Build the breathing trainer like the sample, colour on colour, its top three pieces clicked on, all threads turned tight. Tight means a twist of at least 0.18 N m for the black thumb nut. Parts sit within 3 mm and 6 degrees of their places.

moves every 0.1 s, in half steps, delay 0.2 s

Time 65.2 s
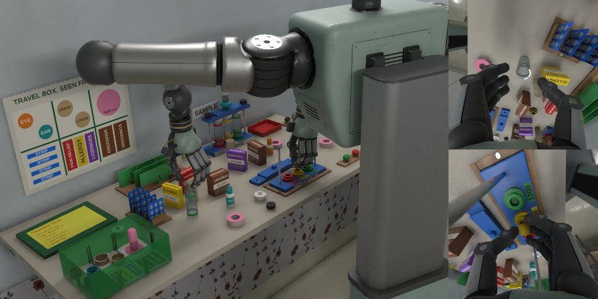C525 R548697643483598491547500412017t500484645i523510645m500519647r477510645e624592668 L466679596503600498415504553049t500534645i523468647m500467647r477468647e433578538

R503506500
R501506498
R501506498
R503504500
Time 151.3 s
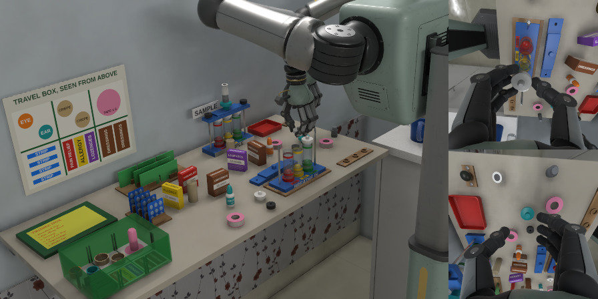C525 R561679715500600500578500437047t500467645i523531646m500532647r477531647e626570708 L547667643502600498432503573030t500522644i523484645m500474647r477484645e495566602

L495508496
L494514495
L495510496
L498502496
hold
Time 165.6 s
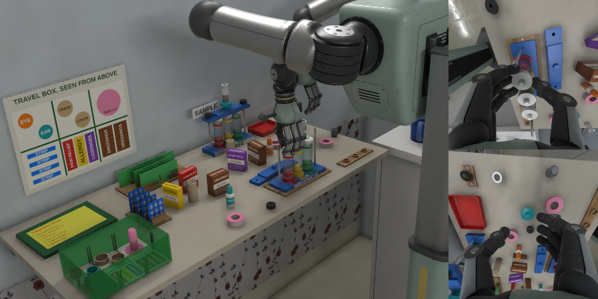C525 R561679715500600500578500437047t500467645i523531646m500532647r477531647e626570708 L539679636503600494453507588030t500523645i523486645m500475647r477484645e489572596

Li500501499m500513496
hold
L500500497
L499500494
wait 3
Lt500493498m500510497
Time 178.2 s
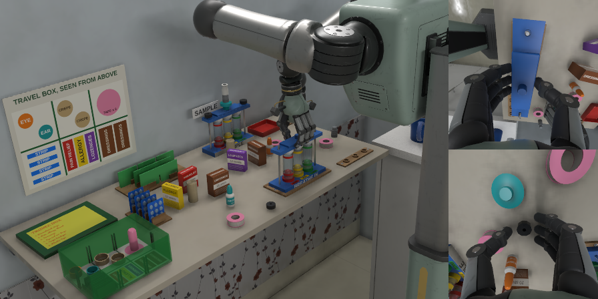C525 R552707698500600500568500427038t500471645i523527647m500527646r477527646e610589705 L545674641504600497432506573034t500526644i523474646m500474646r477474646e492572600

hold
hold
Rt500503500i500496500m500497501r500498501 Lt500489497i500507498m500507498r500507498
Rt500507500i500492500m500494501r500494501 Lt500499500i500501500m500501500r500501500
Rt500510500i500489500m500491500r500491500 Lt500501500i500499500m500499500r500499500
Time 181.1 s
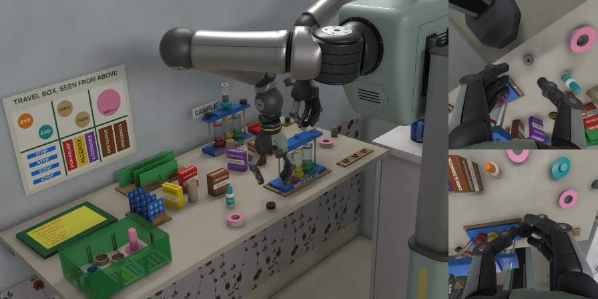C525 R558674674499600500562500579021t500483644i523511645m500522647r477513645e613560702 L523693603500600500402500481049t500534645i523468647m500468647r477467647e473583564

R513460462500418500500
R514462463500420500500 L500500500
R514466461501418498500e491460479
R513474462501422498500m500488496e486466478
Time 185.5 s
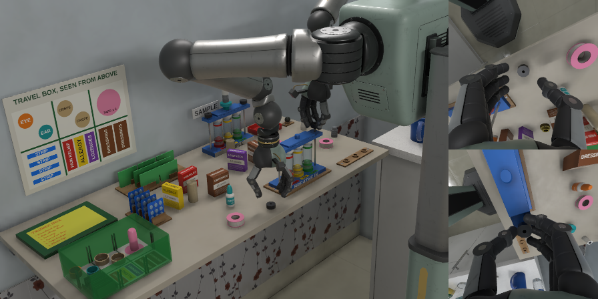C525 R563670657497600504448495585021t500482645i523510645m500521647r477512645e604550694 L522696602500600500403500478049t500534645i523468647m500468647r477467647e473587563

R501504498
hold
hold
hold
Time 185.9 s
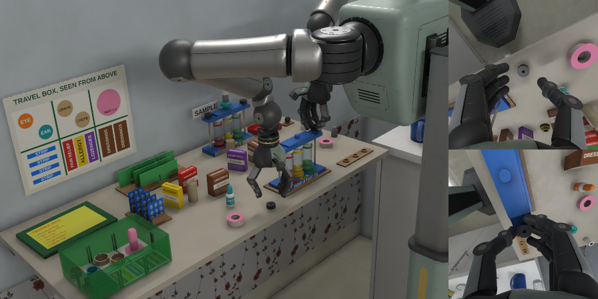C525 R563672657497600504448495585021t500482645i523510645m500521647r477512645e604551694 L522696602500600500403500478049t500534645i523468647m500468647r477467647e473587563

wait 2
L498506499t500496500i500503500m500503500r500503500
L498512499t500495500i500505500m500505500r500505500
L500520497t500495500
L502528497t500496499i500501500m500501500r500501500
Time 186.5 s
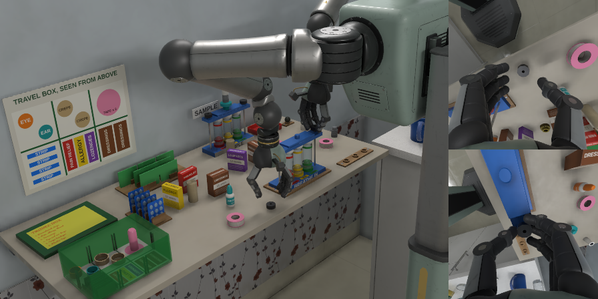C525 R563672656497600504448495585021t500482645i523510645m500521647r477512645e604551694 L522697602500600500403500478047t500533645i523469647m500469647r477469647e473587563

L501530498t500493498i500503499m500503499r500503499
L503526500t500498500i500501500m500501500r500501500
L503520500t500496499i500502500m500502500r500503500
L503514500t500502501i500500501m500500501r500500501
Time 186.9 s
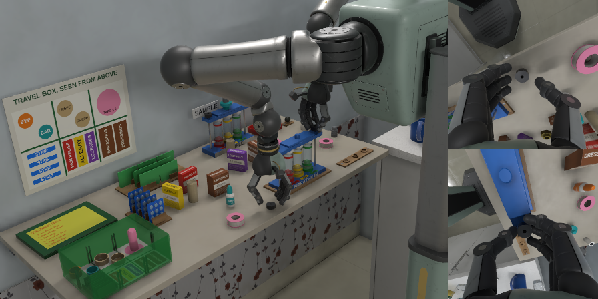C525 R563672656497600504448495585021t500482645i523510645m500521647r477512645e604551694 L522703601500600500403500478037t500527644i523473646m500472646r477472646e473592563

L503508500
hold
hold
hold
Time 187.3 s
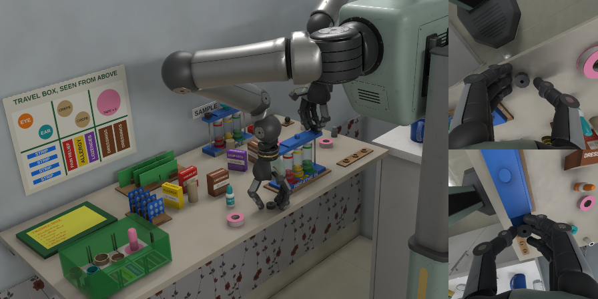C525 R563672657497600504448495585021t500482645i523510645m500521647r477512645e604551694 L522706602500600500403500478037t500528645i523473647m500473647r477473647e474594564

Lt500496500i500504500m500504500r500505500
Lt500493500i500508500m500508500r500508500
Lt500489500i500511500m500511500r500511500
Lt500495500i500506500m500506500r500506500
Lt500494500i500506500m500506500r500506500
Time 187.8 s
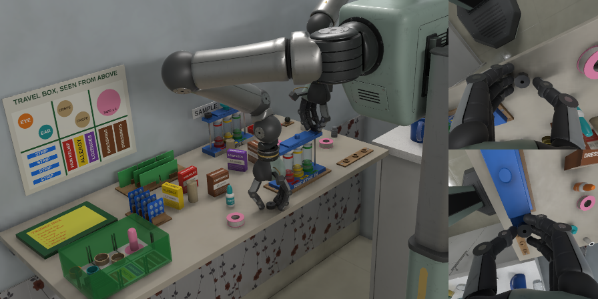C525 R563672656497600504448495585021t500482645i523510645m500521647r477512645e604551694 L522706602500600500403500478024t500522645i523481647m500480647r477481647e474594564

Lt500497499i500501499m500503499r500501499
Lt500493497i500503498m500505497r500503498
Lt500489496i500504498m500507497r500504498
Lt500490496m500508497
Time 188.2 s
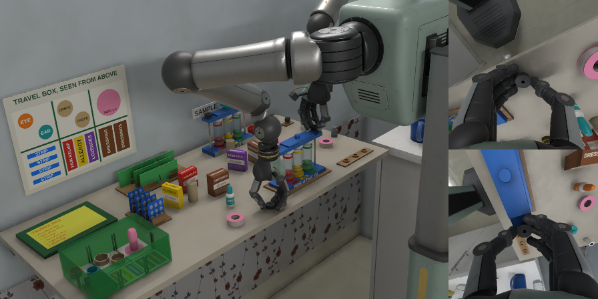C525 R563672656497600504448495585021t500482645i523510645m500521647r477512645e604551694 L522706602500600500403500478022t500520645i523485646m500479647r477485646e474594564

Li500503499m500510497r500503499
L503486500m500512497
L502466501500498500500
L504438508500494500500t500493498
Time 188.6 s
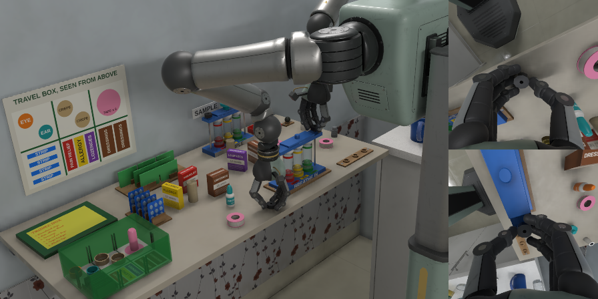C525 R563672657497600504448495585021t500482645i523510645m500521647r477512645e604551694 L522705602500600500402500478021t500518644i523488645m500478647r477488645e473593563

L509410514500492500500
Re498502499 L512392524500486500500e502428514
L514390535500480500500e510426524
L519398546500474500500e515430533
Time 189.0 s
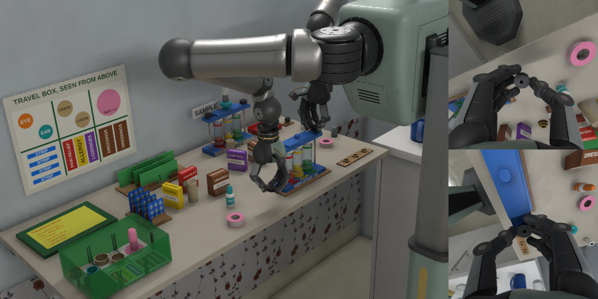C525 R563672656497600504448495585021t500482645i523510645m500521647r477512645e604551694 L523687605500600500404500471021t500518644i523488645m500479647r477488645e473582564

L522408558498466499500
L528422567498460499500e529434556
L529440573500458500500e539438565
R503498500 L525458568500462500500e536460559
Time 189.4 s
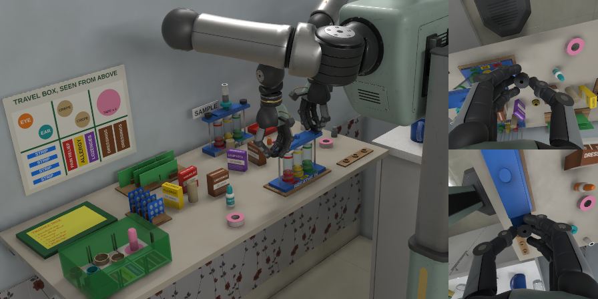C525 R563672656497600504448495585021t500482645i523510645m500521647r477512645e604551694 L528665619500600500417500445021t500518644i523488645m500479647r477488645e477566573

L521474550500470500500
L514484532500480500500
hold
hold
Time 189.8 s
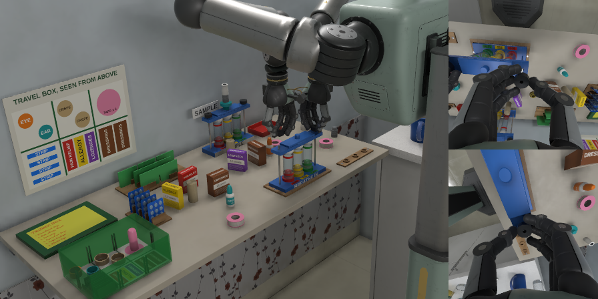C525 R564672657497600504448495585021t500482645i523510645m500521647r477512645e604551694 L532660629500600500429500430021t500518644i523488645m500479647r477488645e483560583

hold
hold
hold
hold
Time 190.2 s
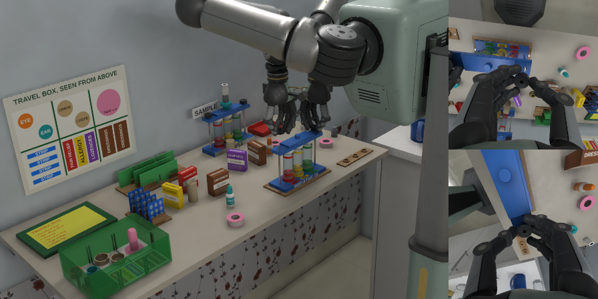C525 R564672657497600504448495585021t500482645i523510645m500521647r477512645e604551694 L532660629500600500429500429021t500518644i523488645m500479647r477488645e483560583

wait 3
Li500501500m500513496r500501500
hold
L501502496504500498500
L498504493506500495500
L495504489505500494500
L496506492
L500510497501500498500
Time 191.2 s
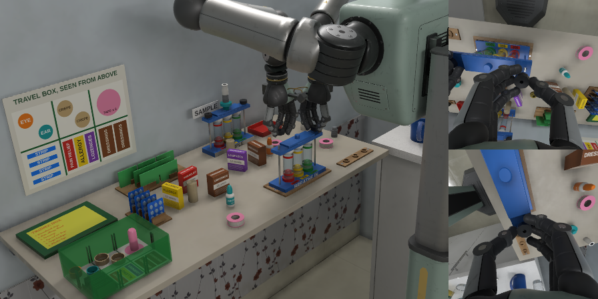C525 R564672657497600504448495585021t500482645i523510645m500521647r477512645e604551694 L531661628503600503429504430021t500518644i523489645m500479647r477489645e481562579

L503510500
L503510500
L501510498
L501510498
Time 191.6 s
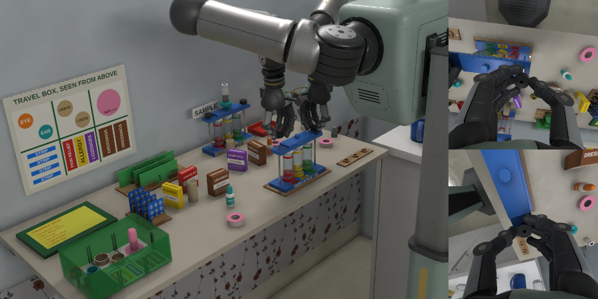C525 R564672657497600504448495585021t500482645i523510645m500521647r477512645e604551694 L531663628504600503429505430021t500518644i523489645m500479647r477489645e480564578

L501508498
L503508500
L504510498
L502510497
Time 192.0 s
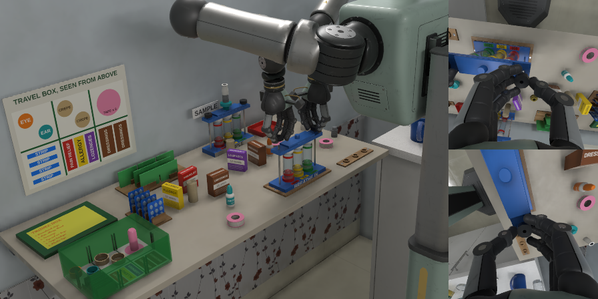C525 R564672657497600504448495585021t500482645i523510645m500521647r477512645e604551694 L531666628504600503429505430021t500518644i523489645m500479647r477489645e480566579

L501510498
L501508498
L501506498
L503506500
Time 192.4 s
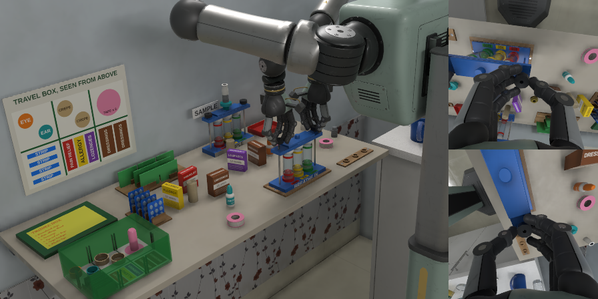C525 R564672657497600504448495585021t500482645i523510645m500521647r477512645e604551694 L531668628504600503429505430021t500518644i523489645m500479647r477489645e480567579

L504506498
L502506497
L501506498
Lt500493498m500514495
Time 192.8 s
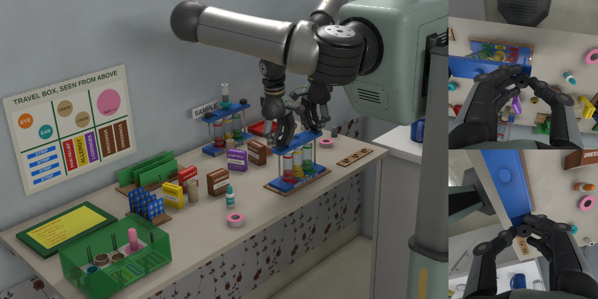C525 R564672657497600504448495585021t500482645i523510645m500521647r477512645e604551694 L531670628504600503429505430021t500518644i523489645m500479647r477489645e480568580

hold
hold
R501496498t500505499m500491497 Lt500495498m500509497
Rt500501500m500498500 L503496500t500499500m500502500
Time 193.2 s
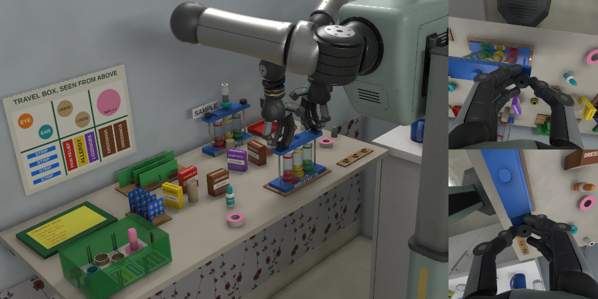C525 R564672657497600504448495585021t500482645i523510645m500521647r477512645e604551694 L531671628504600503429505430021t500518645i523489645m500479647r477489645e480569580

Rt500499500m500501500 Lt500500499m500499500
Ri500501500r500501500 Lt500501500i500499500m500499500r500499500
Rt500499499i500502500m500501499r500502500 L502498497i500498500m500499500r500498500
R503498500 Lt500501500m500499500
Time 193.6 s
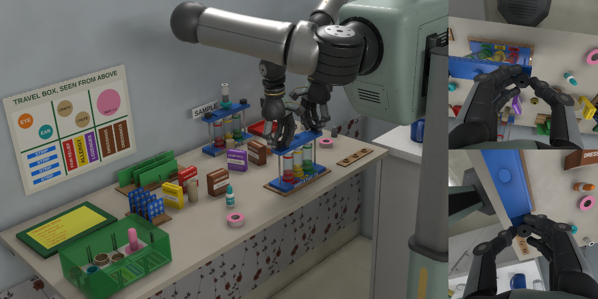C525 R563672657497600504448495585024t500481645i523510645m500522647r477512645e604551694 L531670628504600503429505430024t500519645i523489645m500478648r477489645e480569580

R503498500502500501500t500496499i500505500m500504499r500505500 L503500500503500500500t500504500i500495500m500496500r500495500
R502500501503502502500t500492500i500511501m500506500r500509501 L503500500504500498500t500507500i500490501m500495499r500490501
Rt500493500i500511501m500504500r500509501 L503500500i500490501m500497499r500490501
R501500498502500501500t500496500i500509501m500501500r500507501 Lt500504500i500492501m500500499r500492501
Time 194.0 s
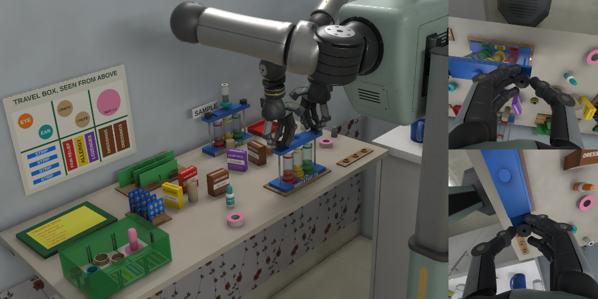C525 R564672657497600505448494585028t500478644i523513645m500524646r477516645e604551694 L531670628504600504429506430029t500522645i523485645m500475648r477485645e479569579

Rt500499500i500505501m500499500r500504501 Li500495501r500495501
Ri500503501m500498500
Rt500501500i500500501r500500501 Lt500498500i500500501m500502500r500500501
R505498496500502500500t500504500i500496500m500496500r500496500 L501498498500502500500t500495500i500504500m500505500r500504500
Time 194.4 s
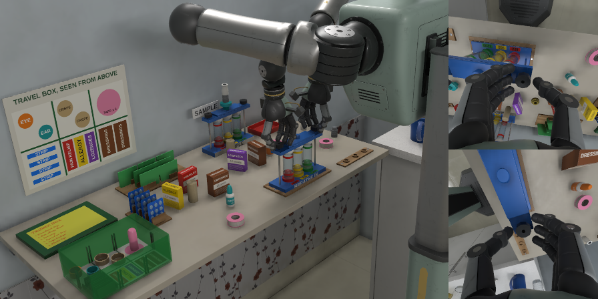C525 R563672657496600506448493585035t500473645i523523646m500527647r477524646e603551694 L531670628505600505429507430035t500526645i523476646m500474646r477476646e479569579

R505498494500504500500m500495500r500496500 L500498497500504500500i500504500
R502498497500504500500t500504500i500495500m500495500r500495500 L500498497500504500500t500495500i500505500m500505500r500505500
R502500497500504500500t500504500i500496500m500495500r500496500 L501498498500504500500t500495500i500504500m500505500r500504500
R501500498500506500500t500504500i500496500m500501500r500496500 L501498498500506500500i500504500m500501500r500504500
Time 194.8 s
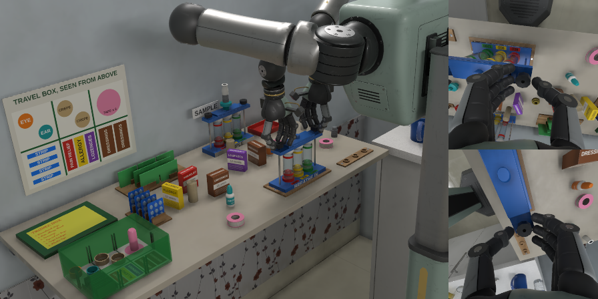C525 R564672657496600506450493586029t500476644i523521646m500523647r477521646e603551694 L531670628505600505428507431027t500523645i523479646m500478646r477479646e479569578

R501498498500516500500t500504500m500501500 L501498498500516500500t500497499i500500499m500502499r500500499e503492502
R501498498500554500500t500501500i500499500m500498500r500499500e492504497 L500500500502554501500t500493497i500502499m500504498r500502499
R500498497500594500500t500506498i500498499m500494499r500498499 L502500501502594501500t500488494i500504498m500508497r500504498
R497500498500612500500t500511496i500495498m500491498r500495498 L500498503500610500500t500488495i500505499
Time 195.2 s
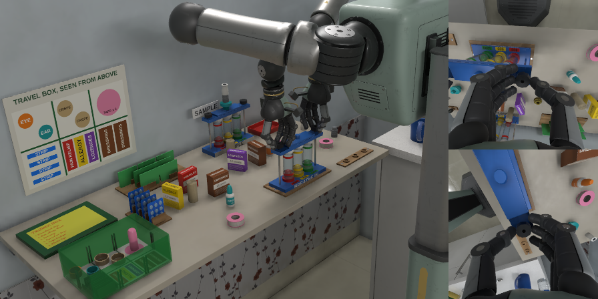C525 R564672656497600506461493592025t500480645i523517646m500522647r477517646e602551694 L531670628506600504420507440023t500520645i523482646m500479647r477482646e480568579

R496500499500616500500t500513495m500491497 L502498504500616500500t500488496i500505499m500510498r500505499e515480521
R497498500500616500500t500513495i500494498m500489497r500494498e498518506 L503498502502616501500
R499498502499616502500t500511496i500496499m500488497r500496499 L505496504502616501500
R500498503500616500500m500487496 L506498502500616500500i500502500m500513497r500502500
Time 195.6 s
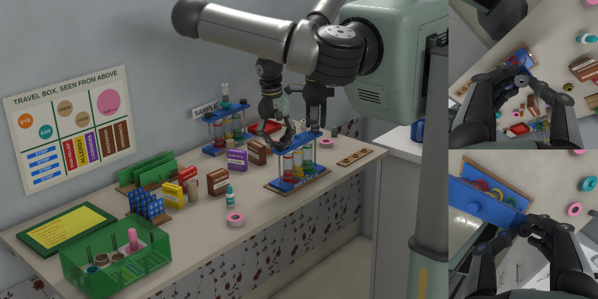C525 R563672656504600506551493586022t500483644i523512644m500522647r477512644e601555694 L531671629507600498405507529021t500517644i523487644m500478647r477487644e482564582

R500498503500614500500i500498500m500486496r500498500e511520515 L504498501500614500500t500489496m500514496e525474530
R500498503500616500500 L504498501502616501500r500502500
R502498504500616500500 L506498499502616501500
R505498504500616500500t500509497e524520518 L507498498502616501500t500490497m500513497
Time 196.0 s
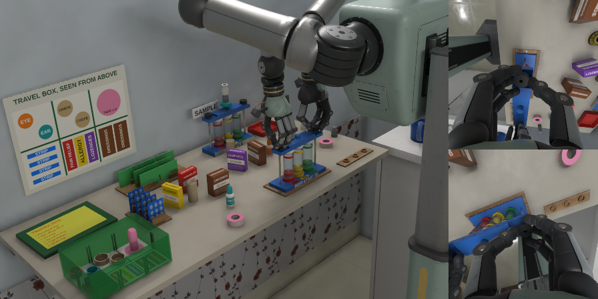C525 R562672657507600502596493526021t500483644i523509644m500522647r477509644e603560698 L531670630504600494452507587021t500516644i523489644m500478647r477489644e487558588

R505496504500616500500t500508498i500501501m500488497r500501501 L505498496502616501500t500492497i500499500m500511497r500499500e526474522
R505496504500614500500t500507498i500502501m500489498r500502501 L505498496502614501500t500493498m500510498r500498501
R504498501500616500500t500507498m500490498 L505498496500616500500t500494498i500498501m500509498r500497501
R504498501500614500500t500504499i500503501m500491498r500502501 L504498495500614500500t500495498i500498501m500508498r500497501e520476510
